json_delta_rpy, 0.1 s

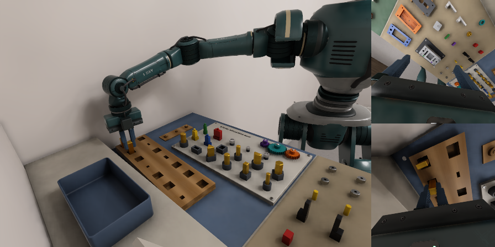R 340 -695 52, -1 0 -100, -75 66 1, 16. L 524 98 270, 0 0 -100, 0 -100 0, 110. Base. Camera 853 -295 420, -84 -31 -44, -30 95 -8

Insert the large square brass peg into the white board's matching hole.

{"right": {"position": {"x": -0.7, "y": 7.8, "z": 19.0}, "grip": 0.08}}
